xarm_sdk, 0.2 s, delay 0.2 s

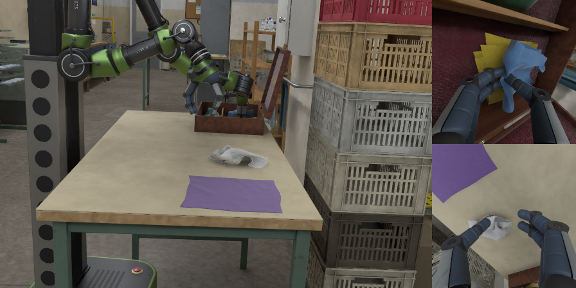R 441 -222 1033, 0 0 -100, -94 34 0, 46, tips 0 -32 146, 12 31 146, -12 31 147. L 548 486 896, -1 52 -85, -2 85 52, 0, tips 0 9 145, 12 -6 147, -12 -7 147. Base. Camera 581 -1637 1286, -7 97 -25, 100 8 5
right.set_servo_cartesian([440.6, -222.4, 1032.9, 179.8, -0.3, -110.1])
right.set_gripper_position(312)
right.move_thumb(0.0, -32.0, 145.6)
right.move_index(11.5, 31.4, 146.5)
right.move_middle(-11.5, 31.3, 146.5)
left.set_servo_cartesian([547.5, 486.2, 896.3, 148.6, 0.0, -178.5])
left.set_gripper_position(0)
left.move_thumb(0.0, 8.6, 144.8)
left.move_index(11.5, -6.0, 146.7)
left.move_middle(-11.5, -6.8, 147.0)
base.move(0.0, 0.0, 0.0)

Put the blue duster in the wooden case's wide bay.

right.set_servo_cartesian([440.5, -222.4, 1032.9, 179.9, -0.3, -110.1])
right.set_gripper_position(308)
right.move_thumb(0.0, -31.6, 145.6)
right.move_index(11.5, 31.2, 146.4)
right.move_middle(-11.5, 31.1, 146.5)
left.set_servo_cartesian([547.6, 484.7, 895.4, 148.1, 0.1, -178.5])
left.move_thumb(0.0, -3.2, 139.3)
left.move_index(11.5, 4.1, 142.0)
left.move_middle(-11.5, 4.2, 142.4)
base.move(0.1, 0.1, 0.0)
